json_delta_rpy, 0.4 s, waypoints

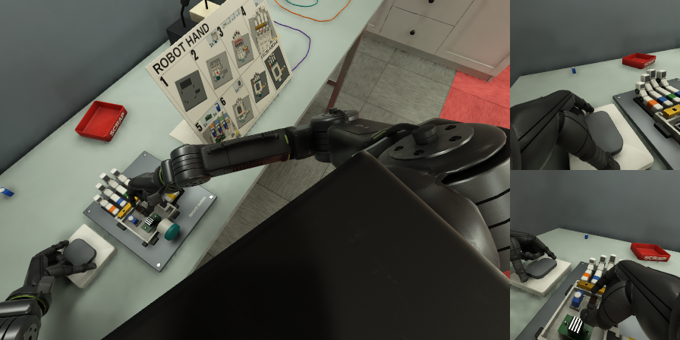R 417 66 56, -18 54 -82, 94 35 2, 16, tips 13 20 104, 13 60 106, 5 36 62, -8 34 56, -18 33 50. L 414 233 30, 21 -55 -81, -93 -36 0, 55, tips 12 7 104, 13 -85 105, 5 -37 62, -9 -34 55, -18 -33 50. Base. Camera 104 -37 619, 37 -27 -89, -59 -81 0

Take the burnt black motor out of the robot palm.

{"right": {"position": {"x": 0.1, "y": 0.1, "z": 0.0}, "rotation": {"roll": -0.2, "pitch": 0.0, "yaw": 0.0}, "grip": 0.21, "thumb": {"thumb_x": 0.1, "thumb_y": 0.1, "thumb_z": 0.0}, "index": {"index_x": 0.0, "index_y": -0.3, "index_z": 0.0}, "middle": {"middle_x": -0.1, "middle_y": 0.1, "middle_z": 0.4}, "ring": {"ring_x": -0.1, "ring_y": 0.6, "ring_z": -0.4}, "little": {"little_x": 0.3, "little_y": 0.0, "little_z": 0.4}}, "left": {"position": {"x": 1.3, "y": 0.8, "z": 13.2}, "rotation": {"roll": 0.2, "pitch": -0.1, "yaw": 0.1}, "grip": 0.68, "thumb": {"thumb_x": 0.0, "thumb_y": 0.2, "thumb_z": 0.4}, "index": {"index_x": 0.0, "index_y": 0.6, "index_z": -0.3}, "middle": {"middle_x": 0.0, "middle_y": 0.0, "middle_z": -0.8}, "ring": {"ring_x": 0.0, "ring_y": 0.0, "ring_z": -0.1}, "little": {"little_x": 0.6, "little_y": 0.1, "little_z": -1.0}}, "base": {"forward": -0.2, "left": 0.0, "turn_left": 0.0}}
